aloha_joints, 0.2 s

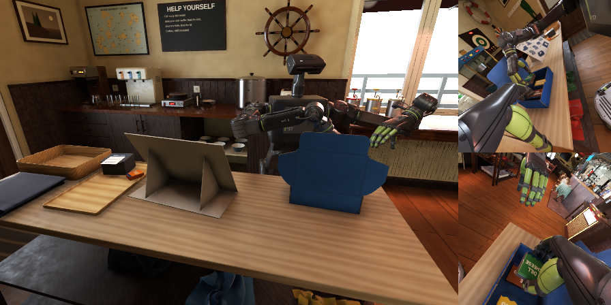R joints 89 20 -73 89 95 -70 -2, 470 56 153, -8 3 -100, 31 95 0, 52, tips 15 12 125, 21 78 125, 4 78 125, -12 78 121, -28 90 109. L joints 50 68 -20 107 118 -87 -37, 393 271 190, 5 -20 -98, -24 95 -20, 96, tips 15 12 123, 21 -106 124, 4 -107 125, -13 -107 121, -28 -104 102. Torso joints 325. Base. Camera 1318 -352 518, -93 -1 -36, -1 100 -1
[0.874, 1.183, -0.346, 1.872, 2.058, -1.523, -0.650, 1.00, 0.015, 0.012, 0.123, 0.021, -0.106, 0.124, 0.004, -0.107, 0.125, -0.013, -0.107, 0.121, -0.028, -0.104, 0.102, 1.551, 0.347, -1.270, 1.550, 1.658, -1.220, -0.040, 0.54, 0.015, 0.012, 0.125, 0.021, 0.078, 0.125, 0.004, 0.078, 0.125, -0.012, 0.078, 0.121, -0.028, 0.090, 0.109, 0.325, 0.000, 0.000, 0.000]

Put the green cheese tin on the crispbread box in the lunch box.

[0.875, 1.181, -0.347, 1.871, 2.057, -1.524, -0.650, 1.00, 0.015, 0.013, 0.123, 0.021, -0.106, 0.124, 0.004, -0.107, 0.125, -0.013, -0.107, 0.121, -0.028, -0.104, 0.102, 1.494, 0.344, -1.285, 1.512, 1.633, -1.189, -0.105, 0.39, 0.015, 0.024, 0.123, 0.022, 0.073, 0.125, 0.004, 0.074, 0.125, -0.013, 0.077, 0.121, -0.028, 0.090, 0.109, 0.325, 0.000, 0.000, 0.000]
